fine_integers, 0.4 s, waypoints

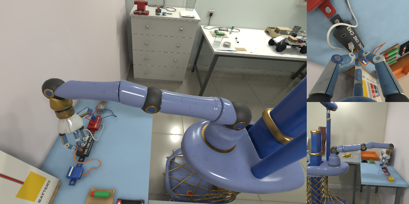R 679 105 64, -15 32 -94, -48 81 35, 0, tips 0 -6 145, 6 4 145, -7 6 146. Base. Camera 389 373 635, -1 -69 -72, -100 -5 6
67930,10530,6425,7959,-29275,-5395,0,0,-568,14494,579,427,14489,-740,625,14581,0,0,0

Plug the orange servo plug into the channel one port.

67948,10645,5768,7938,-29268,-5380,0,0,-30,14342,54,-346,14165,-237,-74,14199,22,-4,-1
